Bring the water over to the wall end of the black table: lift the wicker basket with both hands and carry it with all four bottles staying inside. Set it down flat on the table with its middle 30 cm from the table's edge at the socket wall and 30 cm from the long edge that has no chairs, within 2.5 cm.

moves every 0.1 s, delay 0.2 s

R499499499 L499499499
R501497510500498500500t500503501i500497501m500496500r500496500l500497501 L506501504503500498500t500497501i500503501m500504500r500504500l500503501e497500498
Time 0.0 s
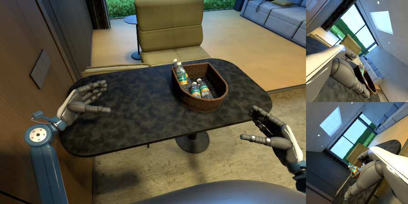C545 R606629351419498558558491581136t521485675i530648677m506649678r482650673l460647646e617632183 L451616375596504529529508405136t521515675i530352677m506351678r482350673l460353646e440668238

R503495527499494499500t500507501i500493501m500493500r500493500l500495503 L516505512508501496500t500493501i500507501m500507500r500507500l500505503e492501496
R505494545497490499500t500510501i500490501m500490500r500491500l500494503e552499552 L528510521512502495500t500490501i500510501m500510500r500510500l500507504e489500499
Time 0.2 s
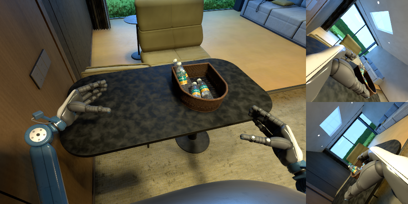C545 R607628354417498556556492582136t521486676i530646678m506647678r482647673l460645647e619633185 L453616377596501529529511405136t521514676i530354678m506354678r482353673l460355647e440668238

R506494558495487498500t500510500i500490500m500490500r500490500l500495503e549506570 L536513528515502494500t500490500i500510500m500510500r500510500e491498507
R506493564495487498500t500510500i500491500m500490500r500490500l501494503e540509579 L540514531516502494500t500490500i500509500m500510500r500510500l501506503e494496517
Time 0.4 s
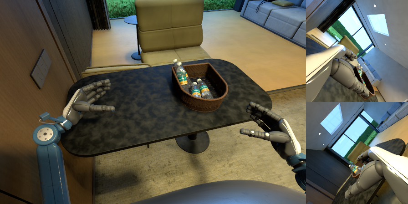C545 R608628361414499551551493586127t521492677i530640678m506642678r482642673l460642649e630633195 L458617381596497527527517405127t522508677i530360678m506358678r482358673l460358649e437668238

R506492563494488497500t500510500i500491500m500490500r500490500l500495502e542497578 L539514531516502497500t500490500i500509500m500510500r500510500l501506503e498495526
R506493561493489497500t500510500i500490500m500490500r500490500l500493503e545483576 L538512530515503500500t500490500i500510500m500511500r500510500l500508503e499492534
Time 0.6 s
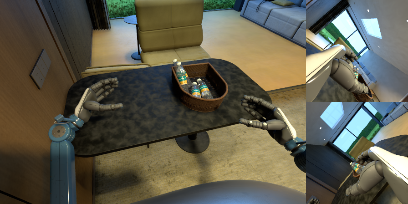C545 R608627374409501541541495591114t521499677i530634678m506635678r482635673l461638651e637635212 L466620387597490524526528408114t522501677i530366678m506365678r482365673l460362651e435667241

R505495563493490496500t500510500i500490500m500489500r500489500l500492503e543474578 L540511530515504503500t500490500i500510500m500511500r500510500l500508503e496489541
R504497563492492496500t500511500i500490500m500489500r500489500l500493502 L540511529515504506500t500489500i500510500m500511500r500511500l500507502e491485544
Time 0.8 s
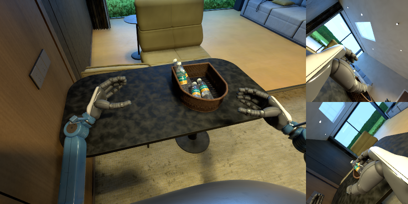C545 R609625387405504532532499595101t521505677i530627678m506628678r482629673l461633653e646633228 L475623393597487520523539411101t522495677i530373678m506372678r482372673l461367653e435666248

R504498559492495496500t500511500i500490500m500489500r500490500l500492501 L537509527514503508500t500489500i500510500m500510500r500511500l500508501e487483544
R503498554492497495500t500510500i500490500m500490500r500490500l500492500 L533507524512503510500t500490500i500510500m500510500r500511500l500509501e491482542
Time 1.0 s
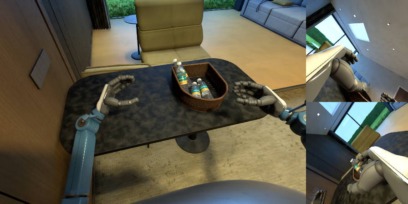C545 R610625400403507524524504597087t521512677i530620678m506621678r482621673l461627655e653628246 L484625399598488515519550415087t522488677i530380678m506380678r482378673l461372654e433663258

R502499549492500495500t500510500i500489500m500490500r500490500l500491500 L529506519510503512500t500490500i500511500m500510500r500510500l500509500e498483537
R502499544493501495500t500509500i500489500m500490500r500489500l500490500 L526504516510503512500t500491500i500511500m500511500r500510500l500510500e502483533
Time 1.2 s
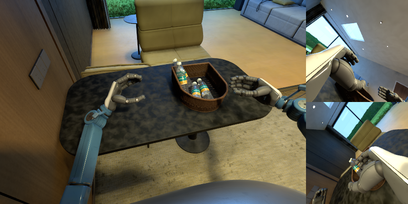C545 R611625412402510519520509598073t521519677i530614678m506614678r482615673l461622655e657622259 L491628404599494511513559420073t522481677i530386678m506386678r482386673l461379655e431659266

R501500541493502496500t500509500i500494500m500490500r500490500l500490500 L524503514509502512500t500491500i500506500m500510500r500505500l500510500e496483531
R501500539493503496500t500508500i500495500m500495500r500495500l500490500 L522502512508502512500t500492500i500505500m500505500r500505500l500510500e490483528
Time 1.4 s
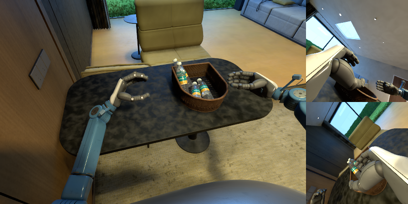C545 R612625422402513517519513597060t521525677i530606678m506607678r482608673l461615655e659617270 L497629408600501509506565425060t521475677i530394678m506393678r482393673l461385655e432656273

R500500537492504495500t500502500i500496500m500496500r500497500l500494500 L519502510507501512500t500498500i500504500m500503500r500505500l500505500e491484525
R500500536492504495500t500503500l500495500 L517501510507501511500t500498500r500504500l500504500e496485523
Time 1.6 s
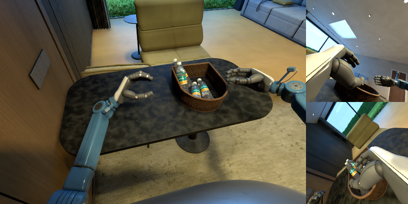C545 R612626430403516517520518596051t521530677i530603678m506602678r482602673l461608655e659613279 L502631411599509507499570429051t521470677i530397678m506399678r482395673l461392655e430652279

R501500536492505494500t500505499i500496499m500497499e493486537 L517501509508501511500t500496499i500504499m500503499
R501502537491506493500t500501500i500499500m499500500e487494537 L518502509508501513500t500499500i500501500m500501500l500501500
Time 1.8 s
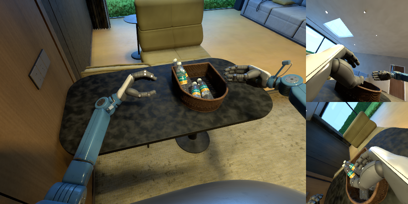C545 R613626438403519517522523595048t521531677i530600678m506600678r482601673l461605655e659608287 L506632413598516507493574433048t522469677i530400678m506400678r482399673l461395655e429649283

R500501537490507492500i500501500m500501500e481499539 L518501508508501513500t500499500i500499500l500501500
R498501538489508491500t500499500e477500541 L518500508508501514500t500501500m500499500
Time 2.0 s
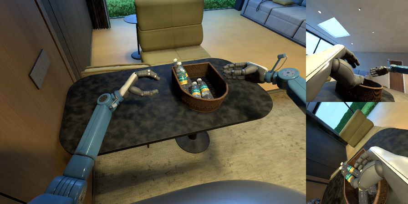C545 R614627449405525519527530592044t521534676i530599678m505600678r482601673l461604655e657607294 L511633416596527507483577438045t521467676i530401678m506401678r482399673l461396655e429646287

R497500539488510490500e475497543 L519501508508500515500m500499500
R497501540487511488500e472495545 L520501508509500516500
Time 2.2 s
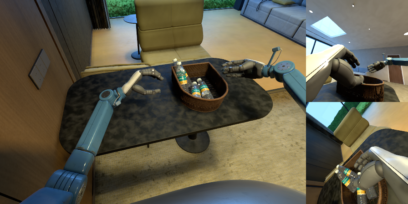C545 R614628457408532522533536587046t521533676i530600678m506600678r482601673l461603655e652607302 L515634418593536508475578443046t521467676i530400678m506400678r482399673l461396655e429643291

R497502540487513486500e471490545 L521501508511500517500
R496503539487515483500e467490546 L523501509511500519500
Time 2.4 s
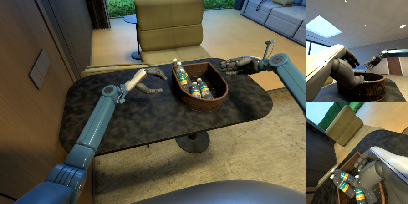C545 R615629464411539524540540582046t521533676i530600678m506600678r482601673l461603655e647606311 L518635419590543510468579447046t521467676i530400678m506400678r482399673l461396655e428641294

R495503535488517482500e465491543 L523501508512499520500
R493503531489517481500e465489541 L522502507512498520500
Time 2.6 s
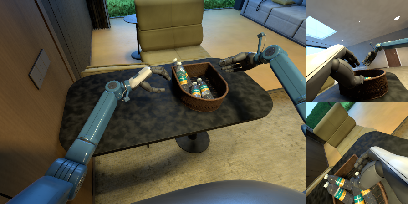C545 R615631472419551528552543573046t521533676i530600678m506601678r482601673l461603655e641603320 L523637421583554513457577454046t521467676i530400678m506400678r482399673l461396655e428637298

R493503527491517480500 L522502507512498520500
R492504524493517479500 L522501507513498520500
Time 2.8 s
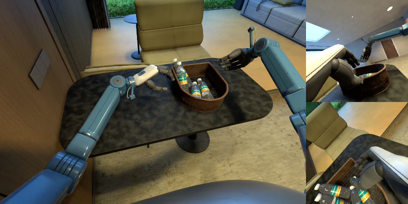C545 R615633479429563532566542562046t521533676i530600678m506601678r482601673l461603655e635601327 L528638424574565519446574460046t521467676i530400678m506400678r482399673l461396655e428634301

R491506520496517478500 L522501507513498520500e501480518
R490507517498516477500 L521502507513498519500e495474521
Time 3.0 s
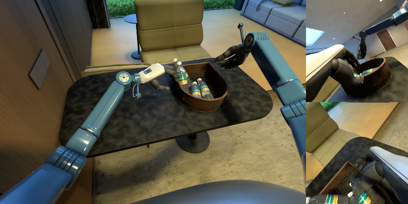C545 R616634485443574536578535551046t521533676i530600678m506601678r482601673l461603655e630598334 L532640426563573526436568466046t521467676i530400678m506400678r482399673l461396655e427630304

R490509514500516477500 L522502507513497519500e498472522
R489510511502515477500 L522503508512497519500e503470522
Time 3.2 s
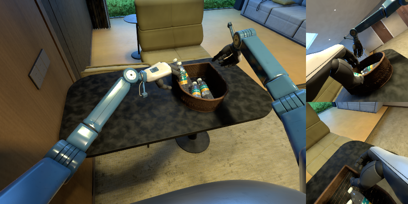C545 R616637489460583539588523541046t521533676i530600678m506601678r482601673l461603655e624596339 L537641428552578534427561471046t521467676i530400678m506400678r482399673l461396655e426625308

R488511508503512478500 L523503508511497518500e508468523
R490510505504509481500 L521503509510496516500e511468522
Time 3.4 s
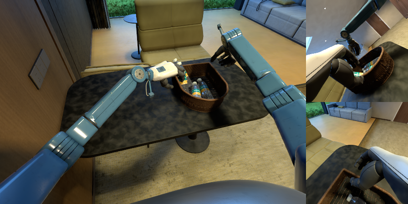C545 R615640492483588544596504528046t521533676i530600678m506601678r482601673l461603655e617597343 L542643432537582543417550475046t521467676i530400678m506400678r482399673l461396655e426619313

R491508502504507485500 L518501507508497512500e513471519
R493506500504505488500 L515500505505498509500e513475515
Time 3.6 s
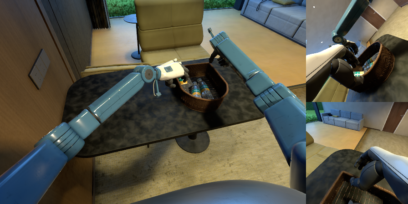C545 R615643493497588547597491522046t521533676i530600678m506601678r482601673l461603655e612598345 L546645434526583549413542475046t521467676i530400678m506400678r482399673l461396655e427612317

R494502500 L508499502503499505500e510484510
Le506493504
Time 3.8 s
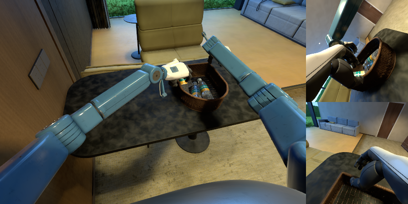C545 R615643494504587549597485519046t521533676i530600678m506601678r482601673l461603655e608599346 L548645436521583552411538475046t521467676i530400678m506400678r482399673l461396655e429607320

R497499498500500499500
hold
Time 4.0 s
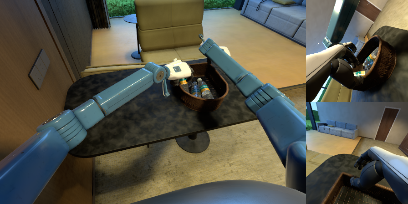C545 R614644494506587549597483519046t521533676i530600678m506601678r482601673l461603655e608599346 L548645436520583553410537475046t521467676i530400678m506400678r482399673l461396655e430605321

R498499498
hold
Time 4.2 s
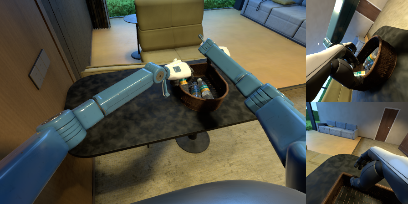C545 R614644494506587549597482519046t521533676i530600678m506601678r482601673l461603655e607599347 L548645436520583553411537475046t521467676i530400678m506400678r482399673l461396655e430606321

hold
R499497498 L500498497
R499496497 L500497496
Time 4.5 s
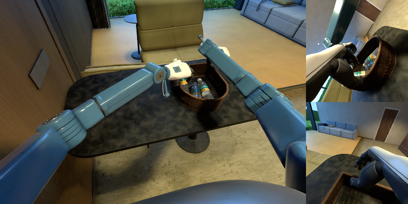C545 R614644494506587549597482519046t521533676i530600678m506601678r482601673l461603655e607599347 L548645436520583553411537476046t521467676i530400678m506400678r482399673l461396655e430606321

L499497496
hold
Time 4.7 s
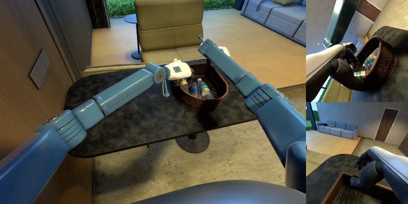C545 R614644494506587549597482519046t521533676i530600678m506601678r482601673l461603655e607599346 L548645436520583553411537476046t521467676i530400678m506400678r482399673l461396655e429606321

R499498498
hold
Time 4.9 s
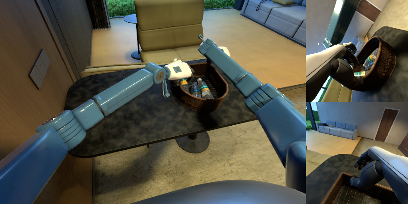C545 R614644494506587549597482519046t521533676i530600678m506601678r482601673l461603655e608599346 L548645436520583553411537476046t521467676i530400678m506400678r482399673l461396655e429606321

R499499499 L500500499
R500506501501500500500 L500506501e506493505
R501514503502500501500 L500514504e506487507
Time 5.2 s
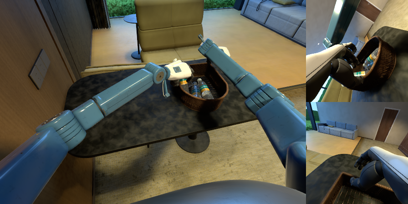C545 R614644494506587549597482519046t521533676i530600678m506601678r482601673l461603655e608599346 L548645436520583553411537476046t521467676i530400678m506400678r482399673l461396655e429606321

R501523502502500501500 L499522504500500499500e506486508
R500526501503500500500 L499527502e506487507
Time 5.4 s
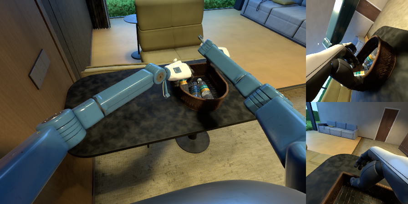C545 R614647495506586550597483519046t521533676i530600678m506601678r482601673l461603655e606600347 L549648437520583553411537475046t521467676i530400678m506400678r482399673l461396655e430603323

R499526500 L498526500e508492504
R498522499t500501500i500498500m500498500r500498500l500498500 L499521499t500499500i500502500m500502500r500502500l500502500e511500501
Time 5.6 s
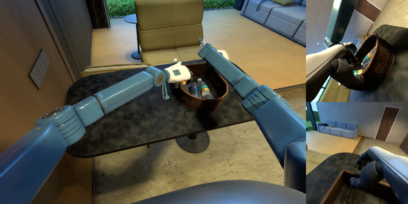C545 R614655496506585552597483518046t521533676i530600678m506601678r482601673l461603655e605602346 L548655438521583553411538475046t521467676i530400678m506400678r482399673l461396655e430600324

R498516498t500504500i500495500m500495500r500495500l500495500 L499516497t500496500i500505500m500505500r500505500l500505500e512506498
R499511498i500495500 L499512497i500505500e511507498
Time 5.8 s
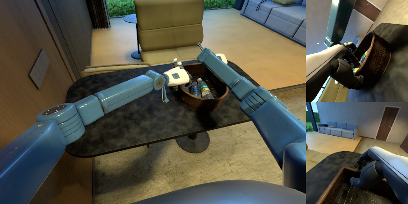C545 R614659496505585552597483518045t521533676i530600678m506600678r482601673l461603655e603603346 L548659439521582553411538475046t521467676i530400678m506400678r482400673l461397655e431600324

R500504498t500499500i500499500m500501500 Lt500496500
Rt500507499i500496499m500498500 L499500497i500502500
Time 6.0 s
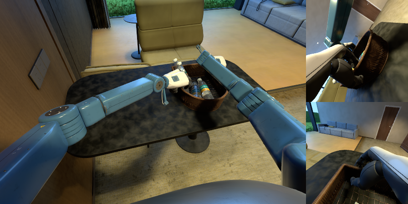C545 R614662496506585552597482518038t522536676i530596678m506596678r482597673l461599655e601604346 L548662439521582553411538476039t522464676i530404678m506404678r482403673l461401655e432601323

Rt500500501i500499500m500499500 Lt500490498i500506498m500503499
Rt500503500i500498500m500496500r500498500l500498500 Lt500499500i500502500m500502500r500502500l500502500
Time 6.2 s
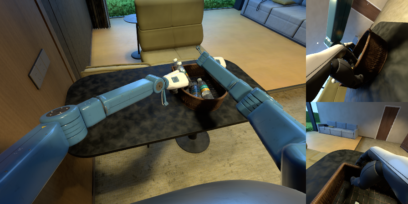C545 R614662496506585552597482518038t522537676i530595678m506597678r482596673l461599655e601604346 L548663439521582553411538476036t522463676i530405678m506405678r482404673l461401655e432601323

Rt500502500i500496500m500495500r500495500l500495500 Lt500498501i500503501m500504501r500505500l500505500
Rt500504500r500495500l500495500 Lm500504501l500505500
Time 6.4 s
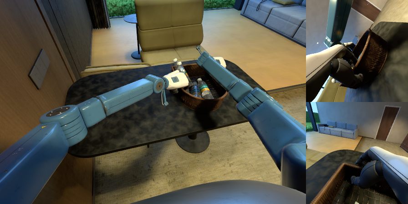C545 R614662496506585552597482518035t521538677i530594678m506595678r482596673l461598655e601604346 L548663439521582553411538476029t522458675i530409677m506407677r482405673l461402655e432601323

Rt500503500i500496500m500495500r500495500l500495500 Lt500497501i500505500m500505500r500499500l500505500
Rt500503500i500496500m500495500r500495500l500495500 L499498497t500495500i500507500m500506500r500499500l500506500
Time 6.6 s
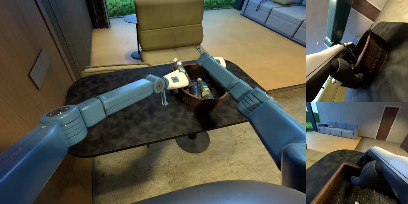C545 R614662496506585552597482518029t522541676i530591678m506591678r482592673l461594655e601604346 L548663439521582553411538476028t522459677i530409679m506409678r482406673l461406655e432601323

Rt500503500i500496500m500495500r500495500l500495500 Lt500495500i500506500m500502500l500506500
Rt500503500i500496500m500495500r500495500l500495500 Lt500495500i500506500m500500499l500506500
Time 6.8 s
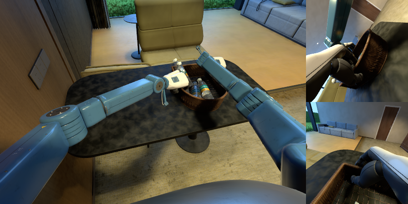C545 R614662496506585552597482518023t522543676i530588678m506587678r482588673l461590655e601604346 L548663439521582553411538476021t522455677i530414679m506412679r482405673l461410655e432601323

Rt500504500i500501500m500495500r500495500l500495500 Lt500495500i500507500l500506500
Rt499504500m500499500r500495500l500495500 Lt499495500i500507500l500506500
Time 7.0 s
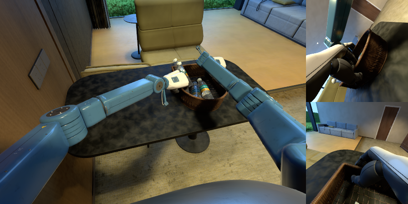C545 R614662496506585552597482518020t522544676i530587678m506585678r482585673l460588655e601604346 L548663439521583553411538476018t522453677i530417679m506411678r482405673l460413655e432601323

Rt499504500m500501500r500495500l501495500 Lt499495500i500502499l501506500
Rt500504500r500500499l501495500 Lt500495500l501506500
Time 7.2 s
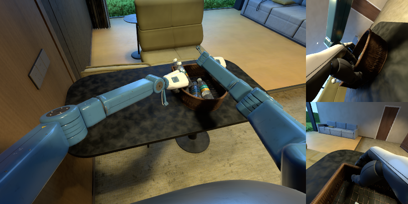C545 R614662496506585552597482518017t521548676i530588678m506584678r482582673l460584655e601604346 L548663439521583552411538476013t521449677i530419680m506411678r482405673l460418655e432601323

Rt500504500r500501499l501500500 Lt500495500
Rt500504500l500501500 Lt500495499
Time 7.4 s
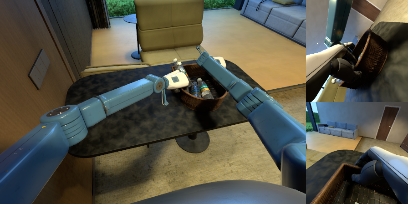C545 R614662496506585552597482518016t521549676i530588678m506585678r482582673l461582655e601604346 L548663439521583552411538475010t521447677i530419679m506411678r482405673l461421655e432601323

Rt500504500 Lt500495500
Rt500504500 Lt501492497i500507498m500502499r500502499l500495500
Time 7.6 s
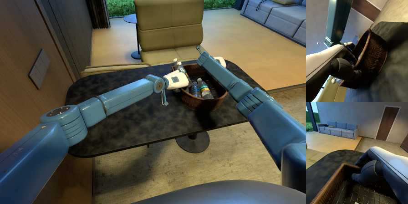C545 R614662496506585552597482518013t521553676i530588678m506585678r482583672l461584655e601604346 L548663439521583552411538476007t521443677i530418678m506411678r482405673l461423655e432601323

Rt500504500 Lt502480492i499513495m500506498r500504499
Rt500504500 Lt504470486i499519493m500509497r500505498
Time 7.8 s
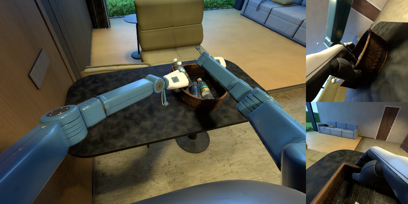C545 R614662496506585552597482518011t522554676i530588678m506585678r482584673l461584655e601604346 L548663439521583552411538476006t521442677i530419678m506411678r482405673l461422655e432601323

Rt500503500 Lm500509497
Rt500502499i500498500m500498499l501500500 Li498519493
